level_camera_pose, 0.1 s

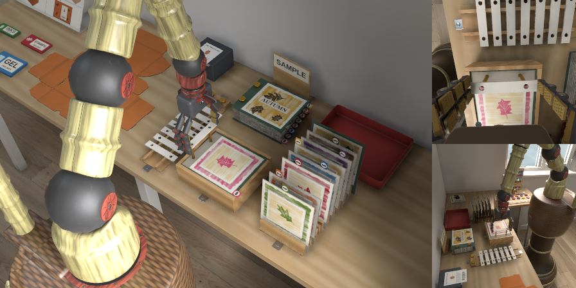R -134 1170 1071, 0 100 0, 63 0 78, 119. Base. Camera 2075, -6 75 66, 100 8 0
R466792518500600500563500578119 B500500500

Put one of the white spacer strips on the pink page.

R466794518500600500563500578109
